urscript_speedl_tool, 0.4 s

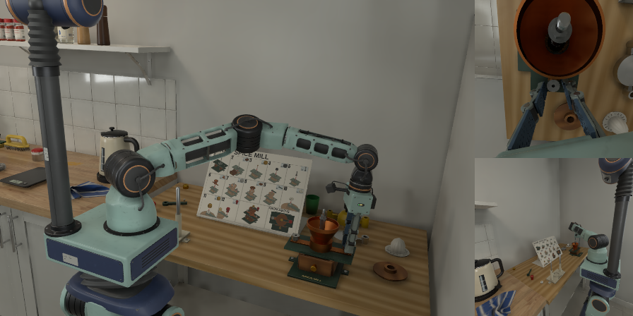R 360 599 1091, -6 100 4, 8 -3 100, 33. Base. Camera 706, 1 29 96, 100 -3 0

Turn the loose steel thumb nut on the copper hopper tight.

speedl(in_tool([0.002, 0.001, -0.026, -0.03, 0.07, -0.30]), a=5)
rq_move(193)
set_base([0.000, 0.000, 0.000])
